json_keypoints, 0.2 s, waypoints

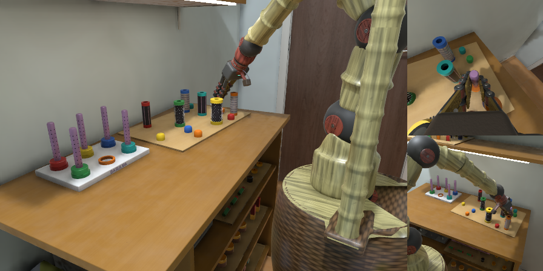R 610 -272 92, 60 -18 -78, -30 -95 0, 17. Camera -101 790 390, 57 -74 -36, -80 -60 -1
{"arm": {"points": [538.0, -249.6, 185.9, 615.1, -254.2, 92.3, 604.1, -289.1, 92.1]}}

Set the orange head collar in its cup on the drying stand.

{"arm": {"points": [539.2, -249.6, 195.7, 614.9, -258.6, 102.0, 606.7, -284.7, 101.9]}}
